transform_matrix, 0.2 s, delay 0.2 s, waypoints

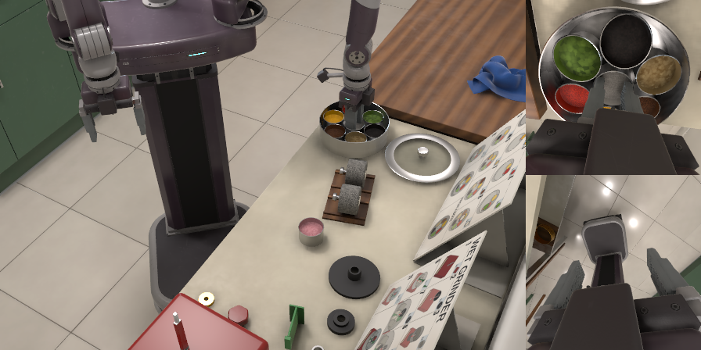R 327 -123 256, 0 0 -100, 0 -100 0, 94. L 171 455 48, 0 0 -100, 75 -66 0, 27. Camera 1374 62 1070, -72 8 -69, 17 98 -5
right matrix: 1.000 0.000 -0.002 0.327 0.000 -1.000 -0.002 -0.123 -0.002 0.002 -1.000 0.256; gripper: 0.094
left matrix: 0.660 0.752 -0.002 0.171 0.752 -0.660 0.000 0.455 -0.001 -0.001 -1.000 0.048; gripper: 0.027

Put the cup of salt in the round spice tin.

right matrix: 1.000 -0.008 -0.002 0.327 -0.008 -1.000 0.000 -0.123 -0.002 0.000 -1.000 0.256
left matrix: 0.661 0.751 0.000 0.171 0.751 -0.661 0.003 0.454 0.002 -0.002 -1.000 0.048; gripper: 0.017
